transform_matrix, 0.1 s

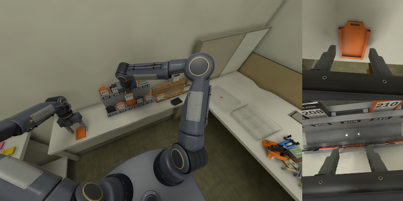R 535 -66 191, 34 0 -94, 1 -100 0, 53. L 480 314 36, -31 0 -95, -1 -100 0, 65. Base. Camera 43 -29 684, 58 -24 -78, -39 -92 0
right matrix: 0.939 0.006 0.344 0.535 0.006 -1.000 0.001 -0.066 0.344 0.002 -0.939 0.191; gripper: 0.053
left matrix: 0.951 -0.005 -0.309 0.480 -0.005 -1.000 0.001 0.314 -0.309 0.000 -0.951 0.036; gripper: 0.065
base: 0.000 0.000 0.000

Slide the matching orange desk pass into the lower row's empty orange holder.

right matrix: 0.937 0.006 0.350 0.538 0.008 -1.000 -0.003 -0.066 0.350 0.006 -0.937 0.185; gripper: 0.047
left matrix: 0.951 -0.005 -0.310 0.479 -0.005 -1.000 0.001 0.314 -0.310 0.000 -0.951 0.027
